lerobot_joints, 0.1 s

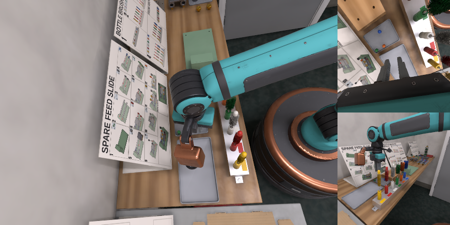R joints 8 1 101 0 78 -68, 661 -84 131, -1 0 -100, -87 50 0, 21. Camera 709 144 731, 3 -46 -89, -94 29 -18
{"j1.pos": 7.9, "j2.pos": 1.4, "j3.pos": 101.3, "j4.pos": -0.2, "j5.pos": 77.5, "j6.pos": -67.8, "grip.pos": 19}

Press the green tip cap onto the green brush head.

{"j1.pos": 10.3, "j2.pos": 5.7, "j3.pos": 100.9, "j4.pos": 0.0, "j5.pos": 73.1, "j6.pos": -70.3, "grip.pos": 19}
